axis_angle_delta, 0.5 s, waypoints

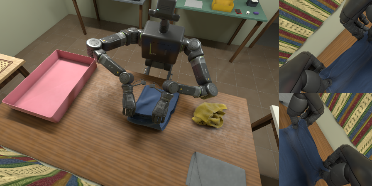R 615 -52 114, 30 0 -95, 81 53 26, 0, tips 17 38 124, 22 52 126, 3 47 125, -12 47 122, -28 49 109. L 610 98 114, 30 0 -95, -93 20 -30, 0, tips 16 -35 124, 22 -51 126, 3 -49 126, -13 -47 122, -27 -48 109. Base. Camera 955 93 870, -55 -15 -82, -30 95 2

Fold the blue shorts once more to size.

right position: -0.5 0.0 0.4; rotation: -0.07 -1.00 -0.05 0.4; thumb: 0.4 4.1 -2.5; index: -0.5 -2.9 -1.5; middle: 0.3 -1.2 -0.7; ring: 0.0 0.0 0.0; little: 0.0 0.0 0.0
left position: -0.5 0.1 0.4; rotation: 0.11 -0.99 -0.03 0.4; thumb: 0.6 -4.3 -2.5; index: -0.5 2.8 -1.5; middle: 0.3 1.4 -0.8; ring: 0.0 0.0 0.0; little: 0.0 0.0 0.0
base: -11.0 0.2 0.0
